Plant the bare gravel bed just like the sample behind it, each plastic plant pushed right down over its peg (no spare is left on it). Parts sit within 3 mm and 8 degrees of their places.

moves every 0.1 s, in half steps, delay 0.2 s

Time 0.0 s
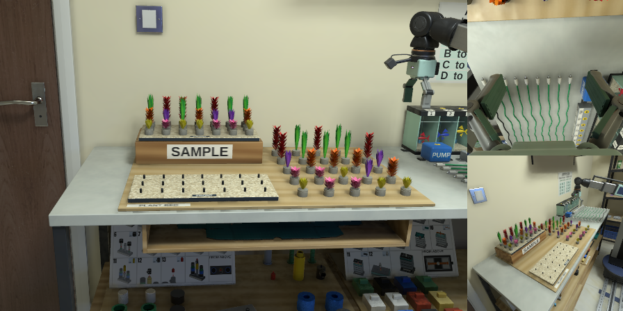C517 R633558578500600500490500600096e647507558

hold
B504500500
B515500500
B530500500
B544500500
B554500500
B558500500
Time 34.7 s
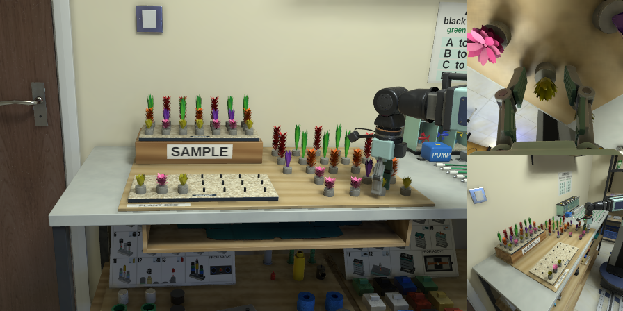C517 R599604530500600500563500578048e615546511

hold
hold
R500496500
R494472499
R486444500
R467422497
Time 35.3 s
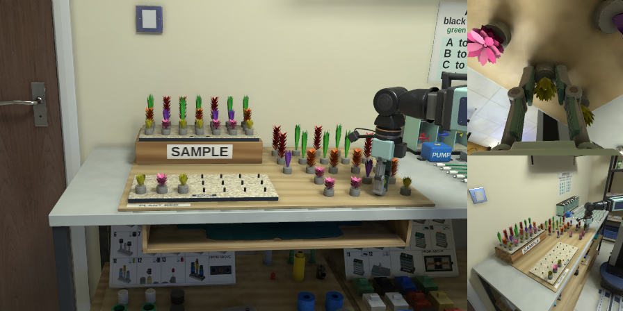C517 R599604530500600500563500578026e615545511

R447416495
R422420492
R399428490
R378440487
R364454486
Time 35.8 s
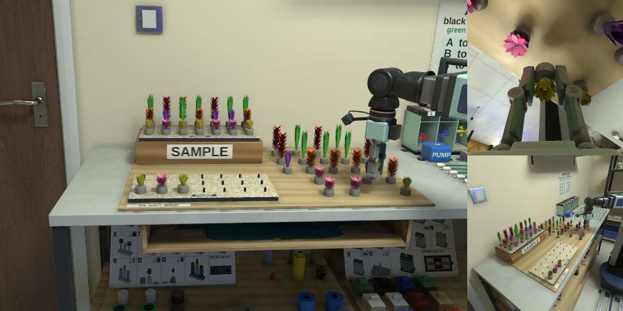C517 R590590530500600500563500578026e605533511

R356466484
R351476485
R350484483
R350492483
R350498483
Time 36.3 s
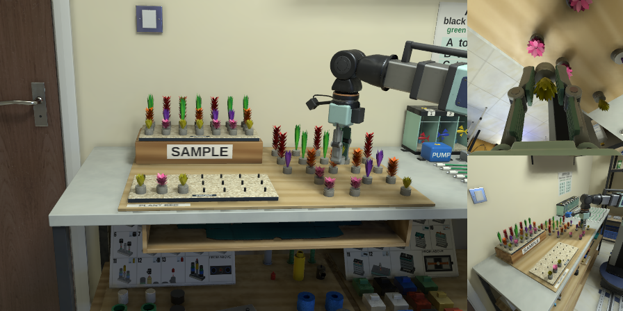C517 R563582527500600500563499578026e580527511

R348502484
R348504484
R348506484
R350506483
R350508483
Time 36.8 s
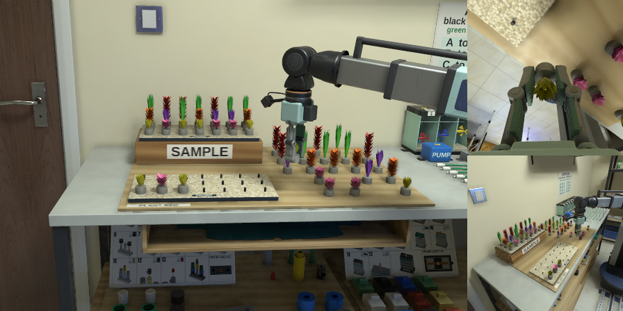C517 R533581524500600500563500578026e552527511

R350510483
R351512485
R351514485
R358518485
R381522487
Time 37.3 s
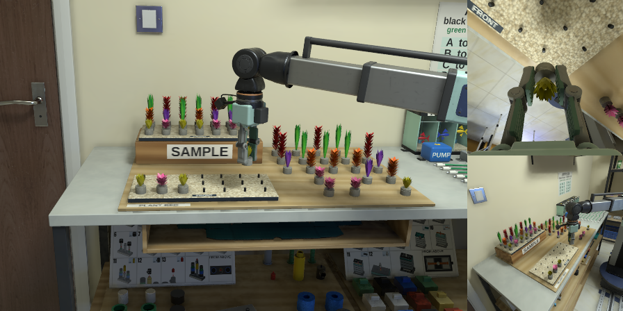C517 R504583520500600500563500578026e523528510

R408526489
R444520493
hold
hold
hold
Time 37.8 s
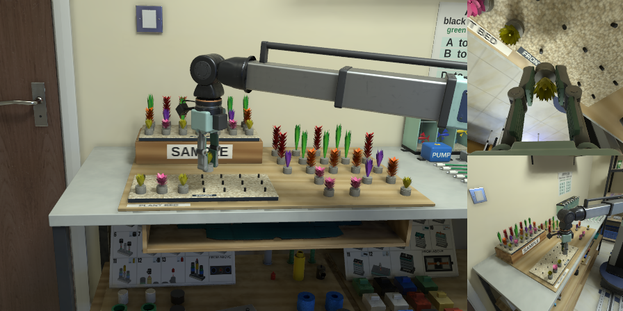C517 R484587518500600500563500578026e507532509

R498500501
hold
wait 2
R500516500
R500534500
R500550500
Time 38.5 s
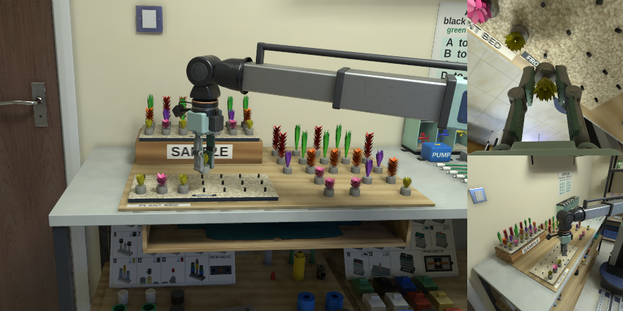C517 R483588518500600500563500578026e506532509

R500554500
R500548500
R500540500
R500536500
R500534500
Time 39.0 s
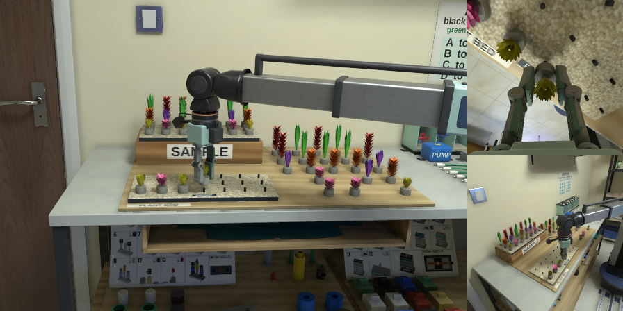C517 R483597518500600500563500578026e506540509

R500524500
R500514500
hold
hold
R500508500500500500518
